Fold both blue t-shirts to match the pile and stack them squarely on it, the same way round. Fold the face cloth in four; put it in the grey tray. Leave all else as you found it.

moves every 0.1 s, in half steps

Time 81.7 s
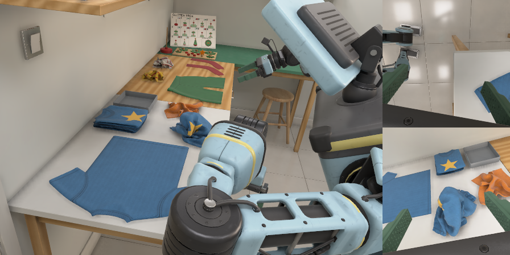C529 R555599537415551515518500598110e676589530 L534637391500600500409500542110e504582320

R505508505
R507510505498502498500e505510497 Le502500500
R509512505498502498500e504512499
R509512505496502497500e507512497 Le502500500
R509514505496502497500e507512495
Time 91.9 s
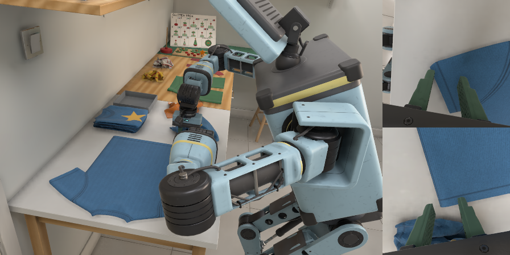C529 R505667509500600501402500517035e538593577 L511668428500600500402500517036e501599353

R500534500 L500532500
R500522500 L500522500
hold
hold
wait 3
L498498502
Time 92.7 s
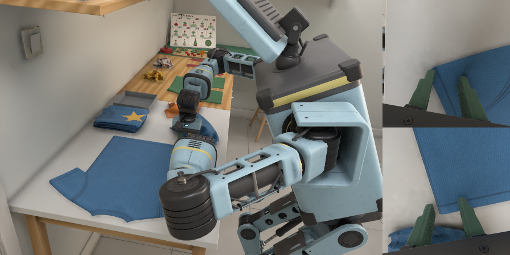C529 R505672509500600500402500517035e538596576 L511672428500600500402500517036e502602353

R498498502
hold
R500500500
hold
R500502500 L500502500
R498506500 L500504500
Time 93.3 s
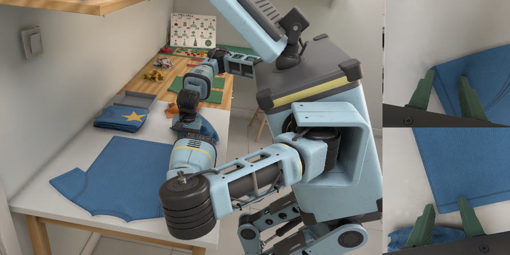C529 R505672510500600500402500517035e538596576 L511672428500600500402500517036e502602353

R496510501 L502508502
R494512501 L502510502
R494510501 L500510502
R496506499
hold
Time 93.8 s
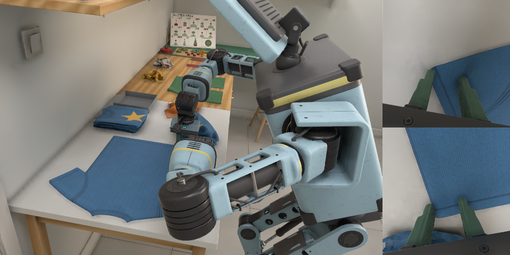C529 R504675510500600501402500517035e538597576 L511674429500600500402500517036e501603354

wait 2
R500502500
R498502502
R498502502
R498502500500500500495 L500504500500500500495
R496504499 L498504500
R496502501500500500493 L496502499500500500496
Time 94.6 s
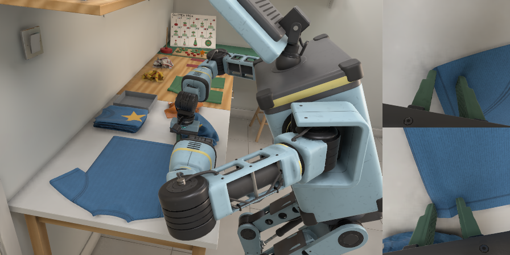C529 R503675510500600501402500517030e538598575 L511674429500600500402500517031e501603354

R496502501e498494500 L494504501
R496502501500500500495 L494504501500500500495
R494502501 L494502499
R496502501500500500496 L494502499500500500496
R496502499 L494504501
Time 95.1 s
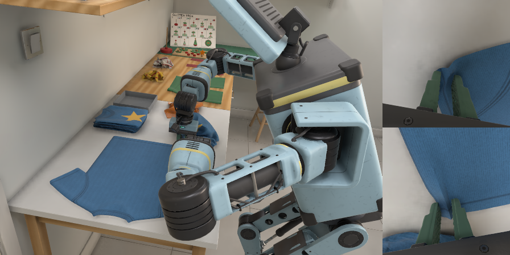C529 R502675510500600500402499517018e537597575 L510674429500600500402500518018e501603354

R496502499500500500496 L496504501500500500495
R496502501 L496504501
R496502501500500500496 L494504499500500500496
R494502501 L494502499
R494502501500500500497 L494502501498500500497
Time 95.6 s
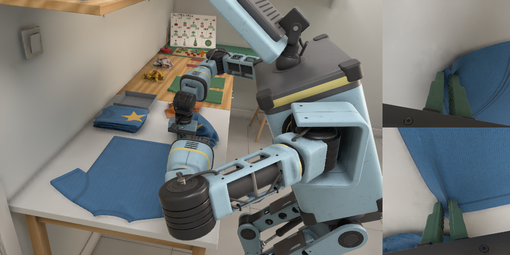C529 R501675510499600500402499517009e537597575 L509674429500600501402500518009e501603354

R494502501 L494504501
L494504501
R496502501
R494502501 L494504499
hold
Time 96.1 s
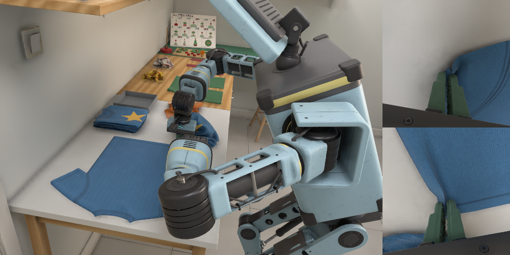C529 R500675510499600500402499517005e537597575 L508674429500600500402500518005e501603354

hold
hold
R498496500499500496500 L496484501500500498500
R498490500497500491500 L492464501499500494500
R496486501499500492500 L488452502499500492500
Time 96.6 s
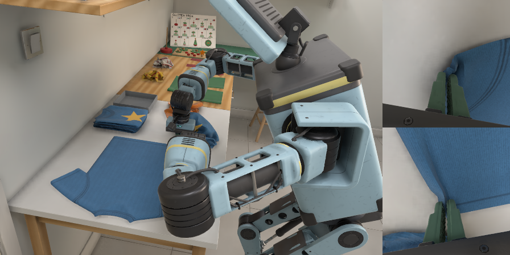C529 R500674510502600500402502518005e536597574 L507672429501600500402501518005e501601354

R496484501499500492500 L483452503499500492500e496466501
R494484501497500491500 L475454504497500491500
R492486501497500491500 L469456505497500491500
R490488500499500492500 L465462507499500492500
R488486500499500492500 L460464508499500492500
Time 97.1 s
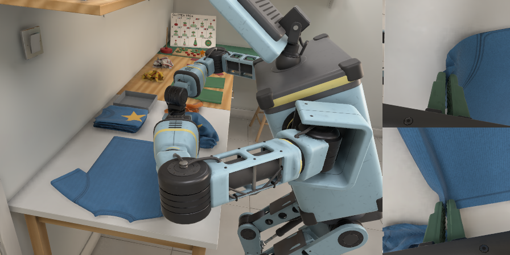C529 R498670511510600498402510517005e535595573 L501659430509600498402509518005e500594355

R488486502499500492500 L454466507497500491500
R487488504499500492500 L450470509497500491500
R485490504499500492500 L448476510499500492500
R484492502497500491500 L446480510499500492500
R484494502497500493500 L442484509499500492500
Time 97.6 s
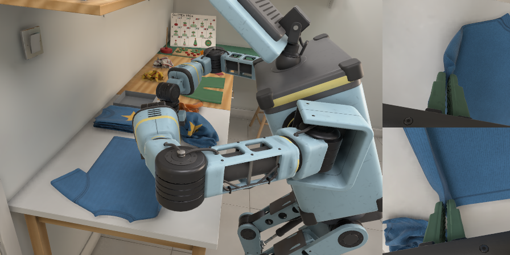C529 R494667511518598497403518517005e533594571 L487651433518598497403518517005e497591361

R483494503499500494500 L442490511499500492500e487492532
R483496503499500492500 L442496511499500494500
R484498502499500492500 L440500509497500493500
R486500502499500492500 L442506509497500491500
R483500503499500492500 L444512510499500492500
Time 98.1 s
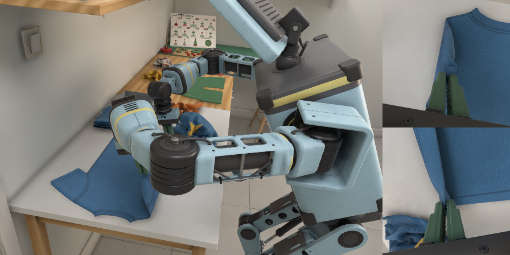C529 R490666512525597496405525517005e530595567 L471650436526597495405526517005e493591371

R486502502497500491500 L448518510499500494500
R486504502497500491500e487500482 L450522510499500494500
R488506502499500492500 L454526509499500492500
R488506502499500492500 L456530507497500491500
R490510502499500492500 L461534506497500493500
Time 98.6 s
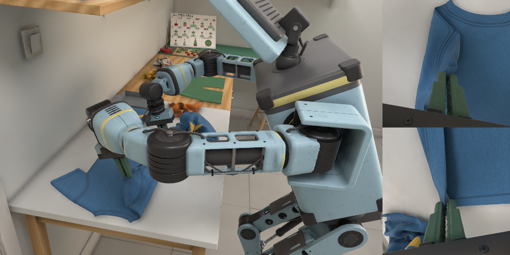C529 R486667513533594494407533517005e527596563 L457656438533594494407534517005e491595385

R490510502499500494500 L467538507499500494500
R494512501499500492500 L473540504499498494500
R494512499497500491500 L479544503499498492500
R496514499497500491500 L486546502499500492500
R498512502499500494500 L491544503499500494500
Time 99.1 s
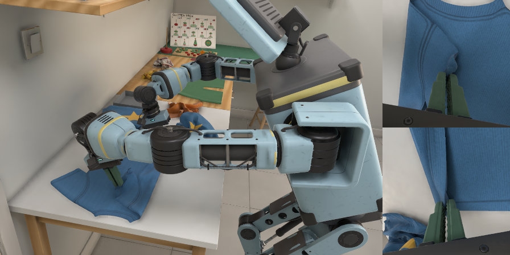C529 R484671513540591493410540516005e525599558 L451667439540591494410541516005e492603402

R500508500501500496500 L496526501498500498500
hold
R500500500
hold
hold
hold
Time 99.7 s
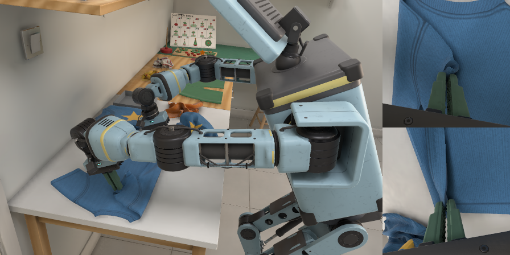C529 R484672513541591493411542516005e524600557 L450670439541591493411542516005e493605407

R496498501501500506504 L496500501501500506504
R492498501502500512510 L492500501502500512510
R492498501502500514500 L492500501502500514500e494484459
R492500501502500514507 L492500501502500514507
R491500503502500516500 L492498501504500515500
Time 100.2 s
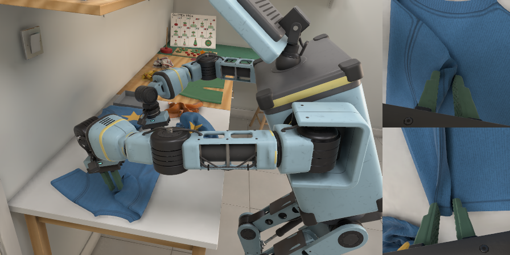C529 R482671513532595494407533517022e525599560 L448670440532595494407533516022e492602399

R492498501502500516503 L490498502504500515504
R486498502503500517500 L483500503503500517500
R477500505503500517504 L475502504503500517503
R473502506503500517500 L471502504503500517500
R471502504503500517503e502490502 L471502506503500517503
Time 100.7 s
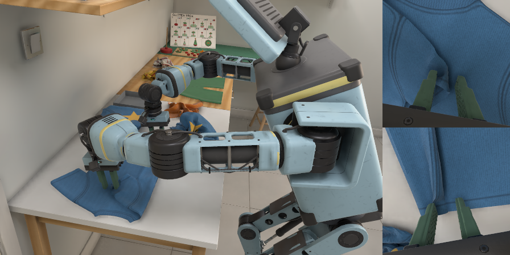C529 R477671514517598497403517517029e527597562 L443670441518598497403518517029e492601394

R473502504503500517500e498490500 L471502506503500519500
R473502504503500517503e502492502 L471502506503500519503
R473502506503500517500 L471502506502500516500
R473496506502500516500 L471498506502500514500
R479476505500500510500 L483478503502500510500
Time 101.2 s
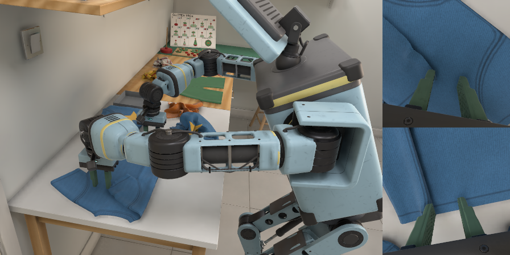C529 R470671516502600500402502517035e527595563 L435671442502600500402502517035e491600393

R486452502 L498454500
R490438500 L502440498
R490438500 L504442499
R490438502e498466498 L504440501e498464490
R490444502 L504446499e500464490
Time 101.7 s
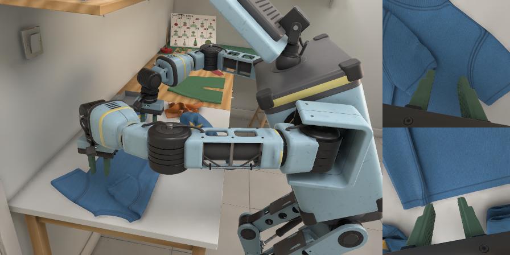C529 R466656516500600500402500518035e527588563 L436656442500600500402500517035e491592389

R494464501 L502466498
L502488500
hold
hold
hold
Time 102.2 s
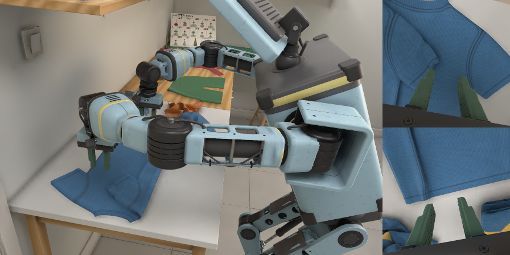C529 R466652517500600500402500518035e527586563 L436652442500600500402500517035e491590388

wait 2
B501499500
B502499500
B503500500
B504500500
B505500500
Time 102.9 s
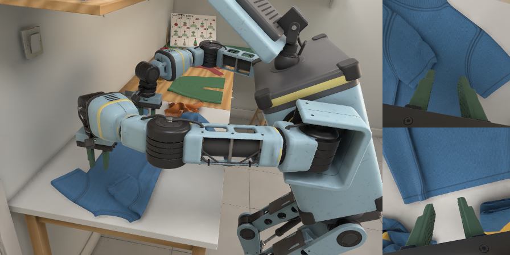C529 R465652517500600500402500518035e526586563 L435652443500600500402500517035e490590389

B506500500
B506500500
B507500500
B508500500
B508500500
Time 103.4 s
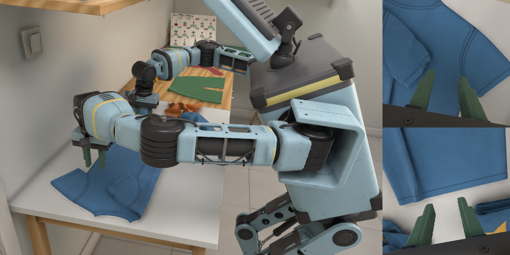C529 R461652518500600500402500518035e522586564 L431652443500600500402500517035e486590389

B509500500
B509500500
B510500500
B510500500
B511500500
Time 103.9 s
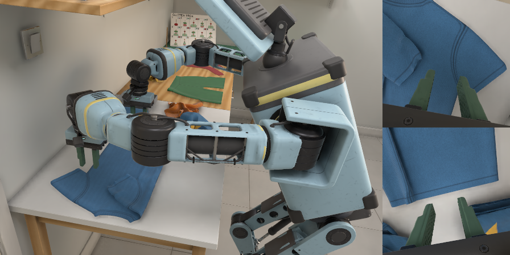C529 R457652518500600500402500518035e517586565 L427652444500600500402500517035e481590390

B511500500
B511500500
B511500500
B511500500
B510500500
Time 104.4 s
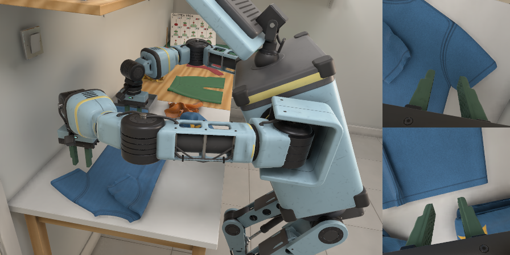C529 R450652519500600500402500518035e511586566 L420652445500600500402500517035e475590391

B510500500
B510500500
B510500500
B510500500
B509500500
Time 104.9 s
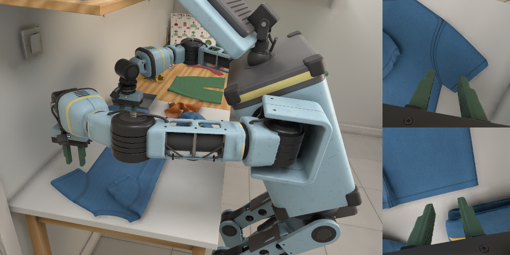C529 R445652520500600500402500518035e506586567 L415652446500600500402500517035e470590392

B508500500
B507500500
B507500500
B506500500
B505500500
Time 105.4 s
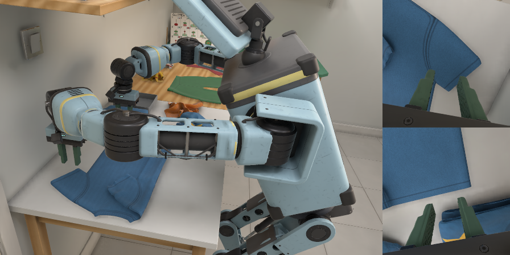C529 R441652521500600500402500518035e502586567 L411652447500600500402500517035e466590393

B504500500
B504500500
hold
B502500500
hold
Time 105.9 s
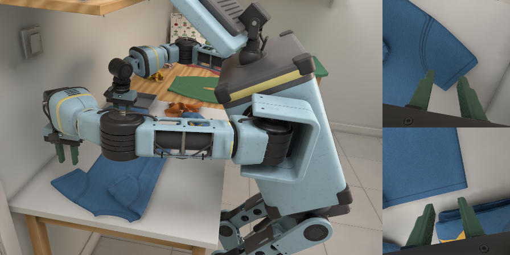C529 R439652521500600500402500518035e500586568 L410652447500600500402500517035e464590393

hold
hold
hold
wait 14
R492522501 L488522502
R486542502500500500497 L473542504500500500497
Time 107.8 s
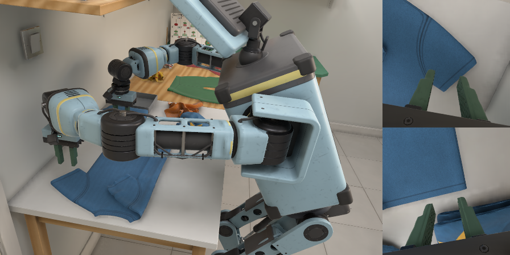C529 R439653521500600500402500518035e500587567 L409653447500600501402500517035e464591394

R481554503 L467554505
R479550503 L467550505500500500497
R481550503 L467550503
R483548503 L469548503
R490538502 L481538503
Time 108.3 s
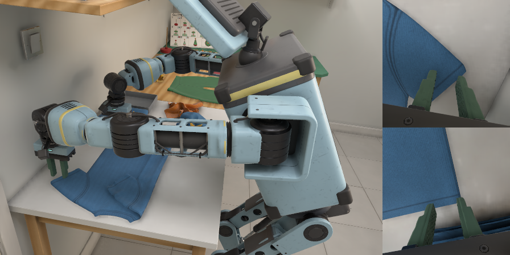C529 R434668522501600500402501517032e497595563 L400668448501600500402501518030e466600411

R496526499 L494526501
R500520500500500502497e498504498 L498518498
R500522500500500502497 L498518500
R500522500500500500500 L498518500
R500522500 L500518502
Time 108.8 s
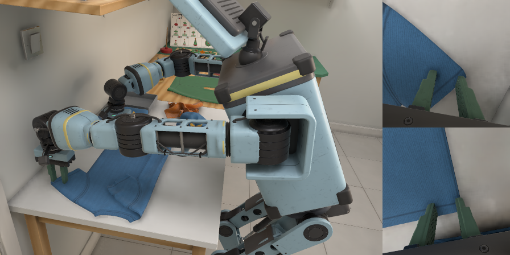C529 R433674522500600500402500517029e497598562 L399673448500600500402500518030e468604417

R500512500 L500512500
hold
R500502500
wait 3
R500504500 L502504500
R502504500500500500497 L504504499500500500496
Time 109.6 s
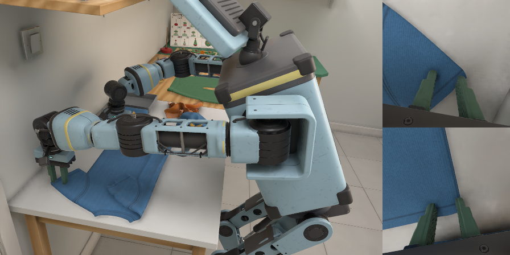C529 R434675522500600500401500517029e497599561 L399674448500600500402500517030e468604418

R504504499 L504504499
R504504499500500500496 L504504499500500500495
R504504499 L506504499
R504504501500500500496 L507504497500500498496
R504504501
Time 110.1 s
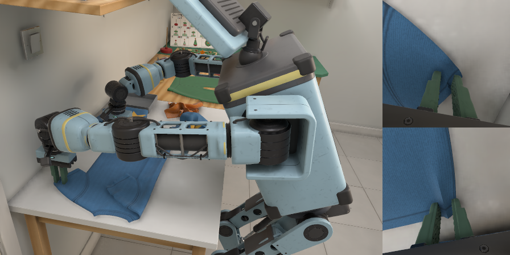C529 R435675522500600500401500517018e497599562 L400674448500600501402500517018e467604412

R504504501500500500495 L504504499498500500496
R506504501 L506504499498500500500
R504504501500500500497 L507504497500500500496
R504504501
R504504499500500500497 L505504497500500498497
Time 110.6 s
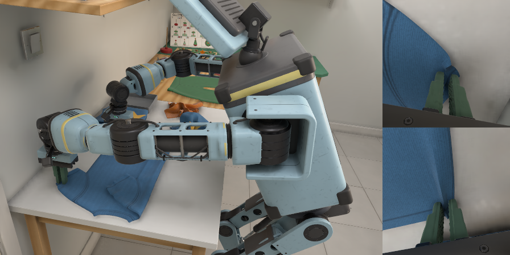C529 R436675522500600500401500517010e498598563 L401674448499600500402499518010e466604409

R504504499 L506504499
R504504501 L506504499498500500504
hold
R502504500
L500504498500500498500
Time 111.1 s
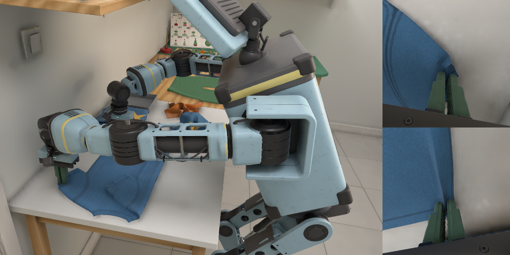C529 R436675522500600500401500517005e498598564 L402674448499600500402499518006e466603408

R500504500500500500497 L502504498500500498497
hold
L500504500500500500504
L500504500
L500504500500500500495
hold
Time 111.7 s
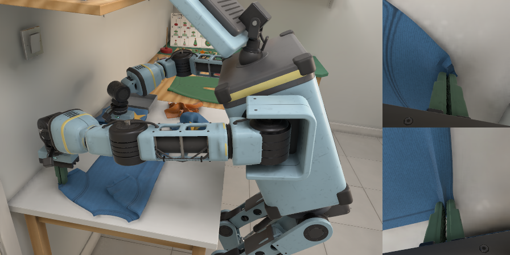C529 R436675522500600500401500517004e498598564 L402674448500600500402500517003e466603408

hold
hold
hold
hold
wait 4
R502496500502500502500 L504484499500500502500
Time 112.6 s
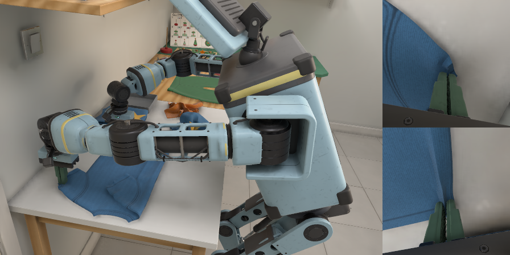C529 R436675522500600500401500517004e498598564 L402674448500600500402499517002e466603408

R502488500501500506500 L507462497501500506500e489468454
R504482499501500508500 L513450496501500508500
R508480499501500508500 L521450497501500508500
R510482498503500509500 L527454496501500508500
R512484498503500509500 L529454494503500507500
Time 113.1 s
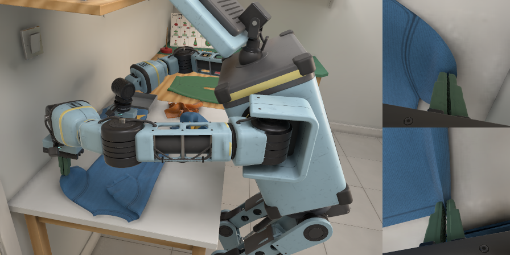C529 R438671522493600501402493517004e500596568 L406662447492600501402492518002e465595393

R514484498501500508500 L536458491503500507500
R516484498501500508500 L542460492501500508500
R516484498501500508500 L548466491501500508500e508470449
R519486497501500508500e510482516 L552468492501500506500e512470449
R521490497503500509500 L554474490501500506500e511480453
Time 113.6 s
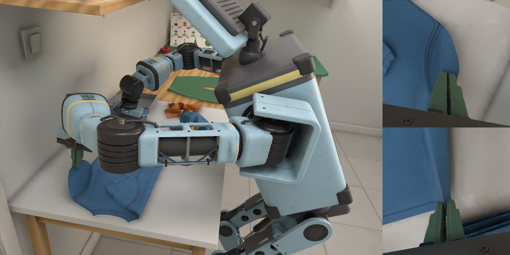C529 R442667521485599502403485517004e504592573 L418652445485599503403485517002e466587379

R523490495503500509500 L558478489501500508500e513484453
R523492497501500506500 L558484489503500509500e515482456
R523492497501500508500 L560488491503500507500e514488460
R523498495501500508500 L560496491501500506500e514492464
R523500495503500509500 L560502489501500508500
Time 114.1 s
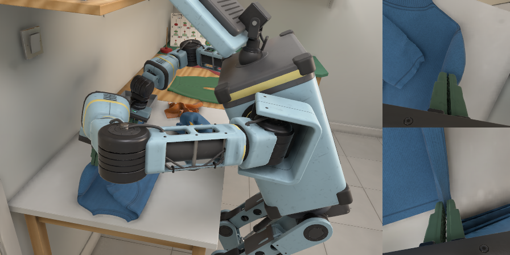C529 R449665520478597504404478517004e507590577 L434648442478597504404477517002e470584367

R521498495503500509500 L558504489501500508500
R523504497503500509500 L560512489501500506500
R520506499501500508500 L556516490501500508500
R521508497501500508500 L552522490501500508500
R519508497501500508500 L548526491501500508500
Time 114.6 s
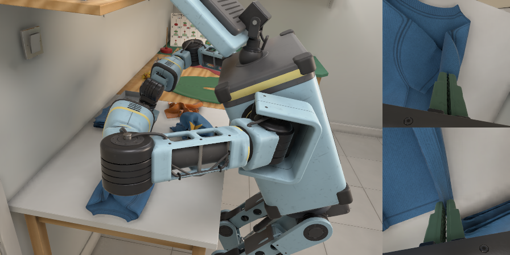C529 R454665519471596505406470517004e510590579 L448651440471595505406470517002e473585361

R516510498503500509500 L544530493501500506500
R514512498503500509500 L539534494501500506500
R512514498501500508500 L533538495501500508500e500520500
R510516498501500508500 L527542496501500508500e498520502
R506516499501500508500 L521544497503500509500
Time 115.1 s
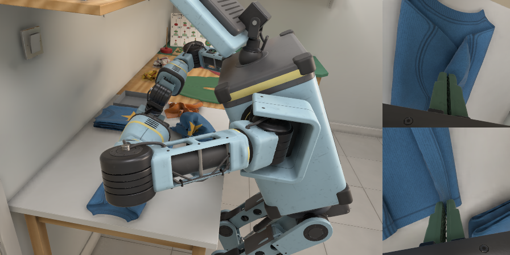C529 R458669518463593506409462516004e511593581 L459661438464593506409463516002e473591360

R504516499503500509500 L514546498503500509500
R502514498501500508500 L509544497501500508500
R502512498 L504528499
hold
hold
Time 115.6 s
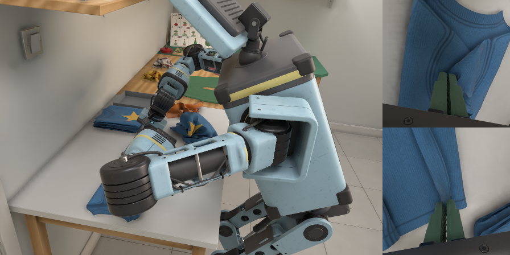C529 R459672518458591507411458516004e511596581 L462670437459591507411458516002e473597360

hold
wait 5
R502500500501500494510 L502500500499500492510
R506500501500500488500 L502500500498500484518
R506498499498500486500 L502500502497500481500
R506498499497500483508e495486495 L504500503497500481511
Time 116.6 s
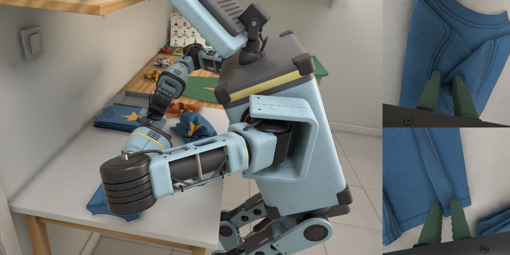C529 R460672518465593507408464516014e511595580 L462669437467594506407467516020e473596360

R506498499497500483500 L504498503497500479500
R507498497496500485500 L506498501497500479500
R513500496498500486503 L514500498497500483500
R519500497498500486505 L525502498498500488500
R521500497498500486500 L531504497498500490500
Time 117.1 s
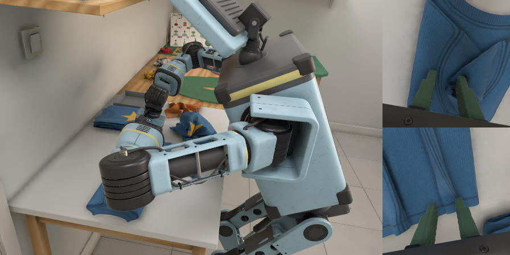C529 R463672517479598504404478517027e510593579 L465669437483598503403483517031e473595361

R521500497498500486503 L531504497498500490503e497494504
R521502497498498488500 L531502499498500490500e497496504
R521502497496500487500 L531502499498500490500e499504504
R521500495496500485500 L533502497498500488500e500504500
R521500495498500486505 L531502497498500488500
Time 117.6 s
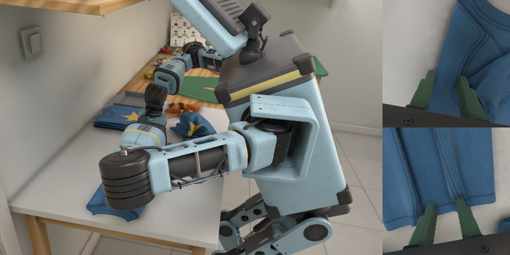C529 R468672516491600501402491517030e510593580 L474670437493600501402493517034e472595362

R521500495498500486500 L529502496498500490500
R521496497498500488500 L527498496500500490500
R514472498499500492500 L512474490
R506446499e503468505 L491448482
R502432500e505460505 L481436479498500500500
